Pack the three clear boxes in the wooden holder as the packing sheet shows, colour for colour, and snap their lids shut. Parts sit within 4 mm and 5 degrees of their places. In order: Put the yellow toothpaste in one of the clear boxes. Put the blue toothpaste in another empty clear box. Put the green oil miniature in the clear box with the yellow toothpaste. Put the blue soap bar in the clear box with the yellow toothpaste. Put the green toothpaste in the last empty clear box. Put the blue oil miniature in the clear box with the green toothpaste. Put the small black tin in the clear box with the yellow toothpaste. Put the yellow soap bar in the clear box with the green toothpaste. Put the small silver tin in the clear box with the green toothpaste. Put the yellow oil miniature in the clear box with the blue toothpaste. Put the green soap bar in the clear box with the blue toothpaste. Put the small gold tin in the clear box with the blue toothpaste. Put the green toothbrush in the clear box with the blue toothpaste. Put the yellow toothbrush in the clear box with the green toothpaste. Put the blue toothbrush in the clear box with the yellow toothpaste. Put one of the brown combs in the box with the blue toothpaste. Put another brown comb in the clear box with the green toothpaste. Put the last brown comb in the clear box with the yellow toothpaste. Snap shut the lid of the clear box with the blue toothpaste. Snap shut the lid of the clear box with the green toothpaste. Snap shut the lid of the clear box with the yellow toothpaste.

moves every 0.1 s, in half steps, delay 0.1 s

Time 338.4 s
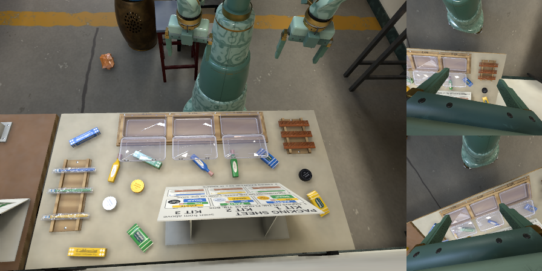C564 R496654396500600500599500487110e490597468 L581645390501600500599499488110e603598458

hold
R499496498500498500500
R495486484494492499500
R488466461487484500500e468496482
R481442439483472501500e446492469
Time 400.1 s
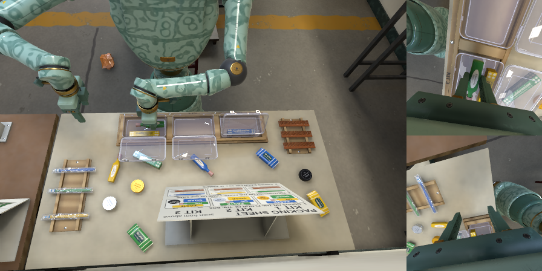C564 R405693364500600500496500600060e348642409 L463717366501600500505500400024e532657385

L500516500498500501510
L501506502500500500505
hold
hold
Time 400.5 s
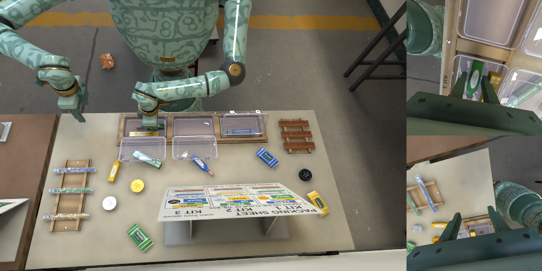C564 R405693364500600500496500600060e348642409 L463721366500600500505500400029e532660387

L500494500
L500474500
L499454506
L495458526
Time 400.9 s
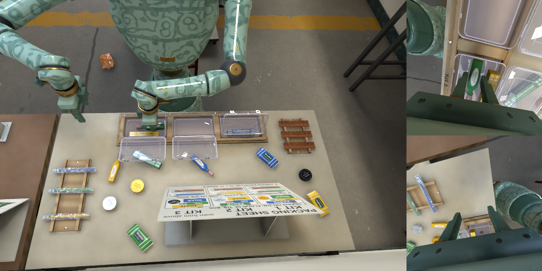C564 R405693364500600500496500600060e348642409 L463716366500600500505500400029e532657385

L491476544
L494490535
hold
hold
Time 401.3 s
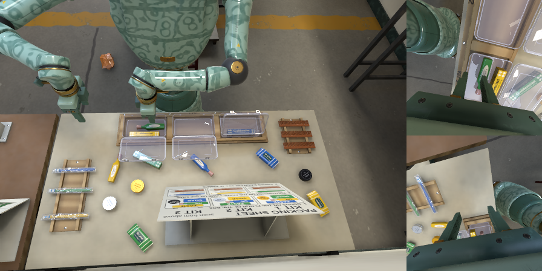C564 R405693364500600500496500600060e348642409 L462712373500600500505500400029e533655384

L501500502500500500471
hold
hold
L500500500
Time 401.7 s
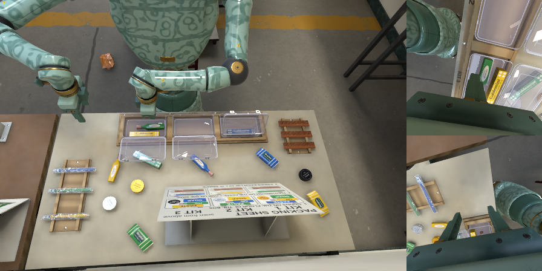C564 R405693364500600500496500600060e348642409 L462712373500600500505500400000e533655384

L500506500
L500532500
L500554497
L501540484
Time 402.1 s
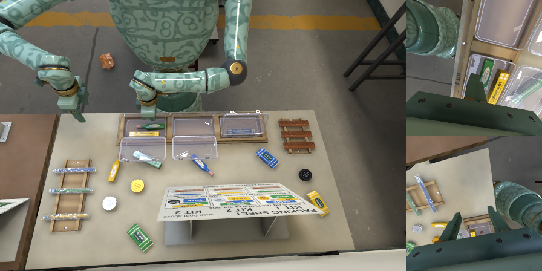C564 R405693364500600500496500600060e348642409 L462719372501600500505500400000e532659386

L502514473e495512506
L500500477
L500498490
L500492500
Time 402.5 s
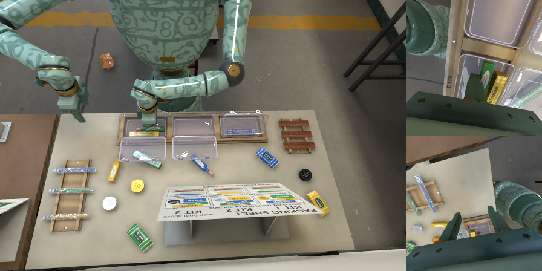C564 R405693364500600500496500600060e348642409 L462721368501600500505500400000e531661387

L502488506
L502490506
hold
hold
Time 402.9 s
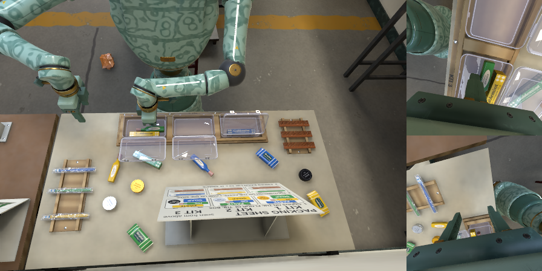C564 R405693364500600500496500600060e348642409 L462719369500600500505500400000e532660386

L498462501
L506432498
L543442480
L582470462
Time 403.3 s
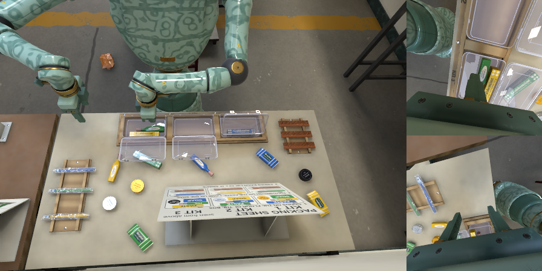C564 R405693364500600500496500600060e348642409 L465710367500600499505499400000e536654383

L602484452
L604486451503500500540
L604484451502500499540e577494514
L604484451500500500540
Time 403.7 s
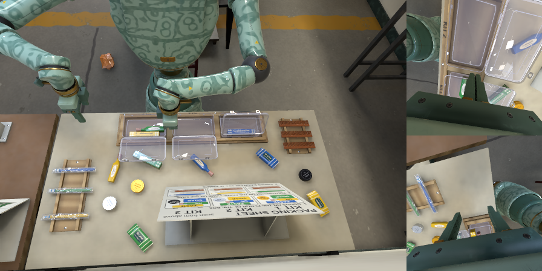C564 R405693364500600500496500600060e348642409 L487706357500600500505500400033e553652385

L602486452500498500540
L602486452500492500540
L602486452499478498535
L602486452499462498500
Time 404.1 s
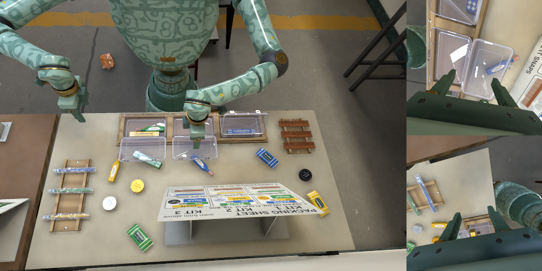C564 R405693364500600500496500600060e348642409 L509703346500600500512500401106e567649389

L604486451500454500500
L604488455500454500500
L608496467500454500500
L610504479499454498500
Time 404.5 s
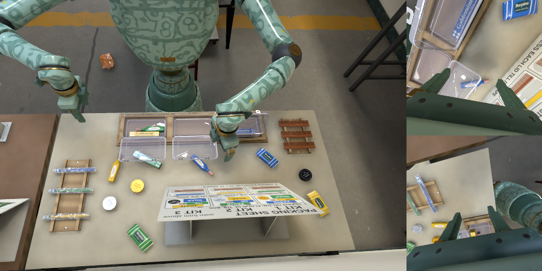C564 R405693364500600500496500600060e348642409 L531701337499600500544501410105e576645393

L611512490499454498500
L612516498500458500500
L612518502500468500500
L611518503500480500500
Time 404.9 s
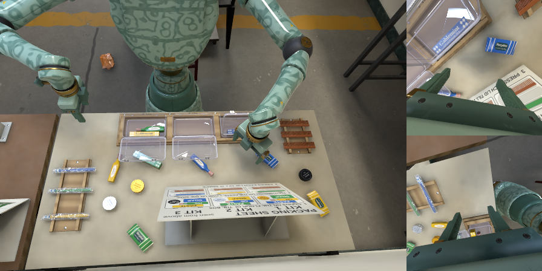C564 R405693364500600500496500600060e348642409 L555705336500600500569501428105e585645401

L598516503
L582512502499498498500
L552508503
L527504502
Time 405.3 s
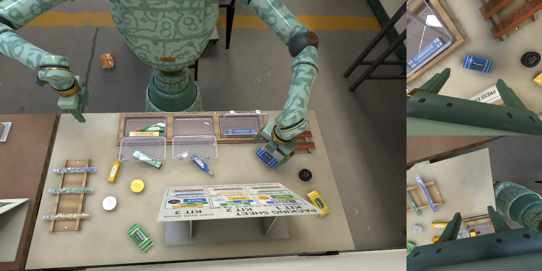C564 R405693364500600500496500600060e348642409 L573708336500600500572500430105e590645406

L511502501
hold
L500498500
hold
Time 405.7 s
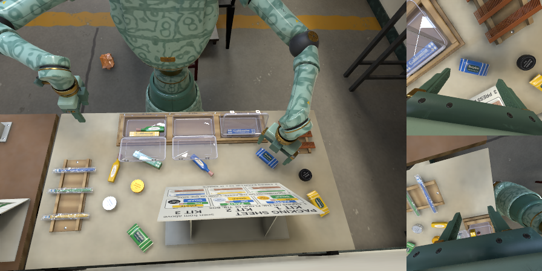C564 R405693364500600500496500600060e348642409 L574708336500600500572500430105e590645406

hold
hold
L500526503
L500554503
L500566503
